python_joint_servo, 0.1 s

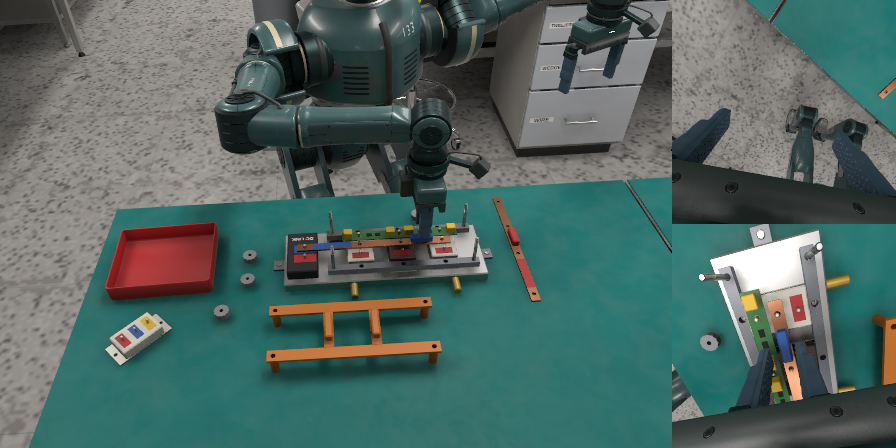R joints 102 28 -93 89 -80 93 -8, 491 -102 86, 0 0 -100, 93 -36 0, 25. L joints 146 69 -120 111 116 -105 45, 360 340 198, 0 -1 -100, 8 -100 1, 110. Torso joints 244. Base. Camera 1143 -520 780, -69 27 -67, 40 92 -4
right.servo_j([1.776, 0.482, -1.622, 1.548, -1.389, 1.616, -0.139])
right.gripper.move(0.025)
left.servo_j([2.551, 1.208, -2.095, 1.933, 2.025, -1.834, 0.778])
left.gripper.move(0.110)
torso.move(0.244)
base.move(0.000, 0.000, 0.000)

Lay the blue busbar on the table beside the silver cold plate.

right.servo_j([1.772, 0.480, -1.623, 1.547, -1.393, 1.613, -0.140])
